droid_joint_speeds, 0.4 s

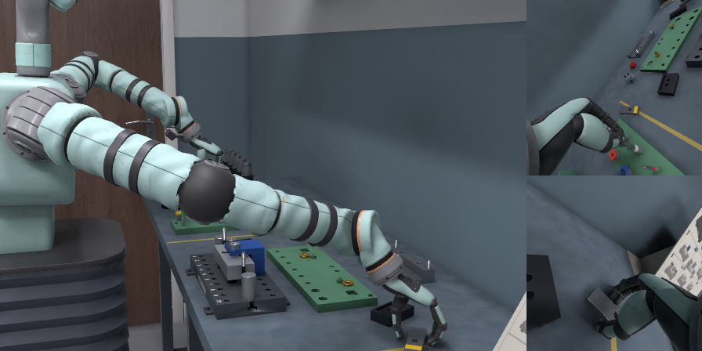R joints 59 53 -68 57 63 -60 86, 626 -423 14, 0 0 -100, 81 -58 1, 37, tips 13 15 104, 20 65 105, 5 64 105. L joints 68 99 -81 127 73 -43 58, 423 327 155, 0 0 -100, -97 26 0, 0, tips 12 -34 104, 15 -43 105, 6 -37 57. Torso joints 311. Base. Camera 105 -1322 500, 27 94 -20, 96 -27 -1

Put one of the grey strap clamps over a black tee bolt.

[0.01, -0.01, 0.00, -0.02, 0.01, -0.02, 0.01, 0.71, 0.000, 0.015, 0.000, 0.000, -0.018, 0.000, 0.000, -0.014, 0.000, 0.00, 0.00, 0.00, 0.00, 0.00, 0.00, 0.00, 1.00, 0.000, 0.000, 0.000, 0.000, 0.000, 0.000, 0.000, 0.000, 0.000, 0.000, 0.000, 0.000, 0.000]
